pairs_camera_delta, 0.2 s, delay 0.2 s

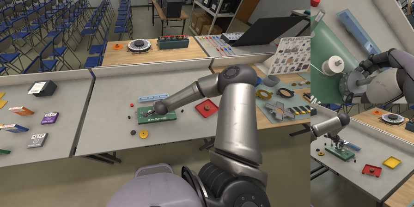R 6 47 692, 0 58 82, -14 -81 57, 34, tips 13 13 104, 20 60 105, 5 60 105, -8 37 47. Base. Head -8 55. Camera 1451, 0 -57 -82

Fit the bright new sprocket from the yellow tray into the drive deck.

position x=+0 y=+4 z=+5 rotation rx=+0.1 ry=-0.1 rz=+0.0 grip=+3 thumb thumb_x=+0 thumb_y=-3 thumb_z=+0 index index_x=+0 index_y=+2 index_z=+0 middle middle_x=+0 middle_y=+2 middle_z=+0 ring ring_x=+0 ring_y=+0 ring_z=+0 | base forward=+0 left=+0 turn_left=+0.0 | head pan=+0.1 tilt=-0.1
